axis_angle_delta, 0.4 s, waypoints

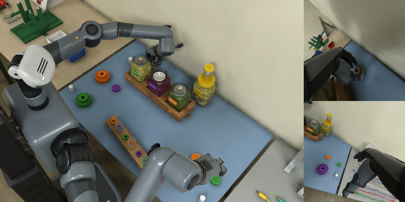R 339 -503 330, 0 0 -100, 100 0 0, 96, tips 17 -13 122, 29 106 123, 6 107 125, -18 107 121. L 679 178 39, 0 0 -100, 0 -100 0, 31, tips 17 -24 124, 26 -71 125, 6 -71 124, -13 -40 66. Base. Camera -1 -706 1207, 35 47 -81, 81 -58 1

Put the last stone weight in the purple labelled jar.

right position: 0.0 0.0 0.0
left position: -0.1 0.1 -1.0; rotation: 0.28 -0.82 -0.50 0.1; gripper: 1.8; thumb: 0.0 -0.6 0.0; index: 0.0 0.8 0.0; middle: 0.0 0.8 0.0; ring: 0.0 0.0 0.1
base: 0.0 0.0 0.0
